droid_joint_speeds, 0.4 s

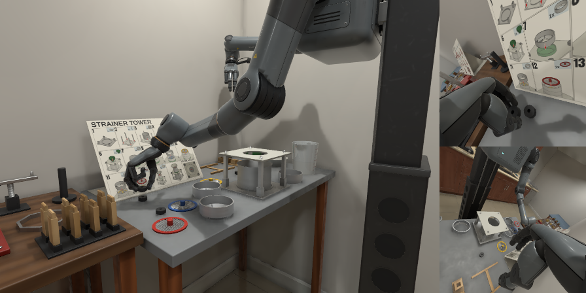R joints 67 58 -53 62 118 -102 -97, 600 -301 404, -1 0 -100, -47 88 0, 63, tips 17 7 124, 27 86 125, 6 86 125, -13 40 67. L joints 9 12 -21 70 -24 -65 81, 552 293 59, -2 2 -100, -65 -76 0, 22, tips 17 -27 123, 25 -65 124, 6 -67 125, -13 -41 58. Torso joints 853. Base. Camera -131 775 312, 60 -79 -15, -80 -60 0

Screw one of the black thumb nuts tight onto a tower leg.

[0.00, 0.00, 0.00, 0.00, 0.00, 0.00, 0.00, 0.34, 0.000, 0.000, 0.000, 0.000, 0.000, 0.000, 0.000, 0.000, 0.000, 0.000, 0.000, 0.000, -0.43, 0.12, -0.30, 0.73, 0.04, 0.06, -0.47, 0.93, 0.000, -0.006, -0.003, 0.000, 0.003, 0.000, 0.000, 0.003, -0.003, 0.000, -0.002, -0.002, 0.000, 0.000, 0.000, 0.000]
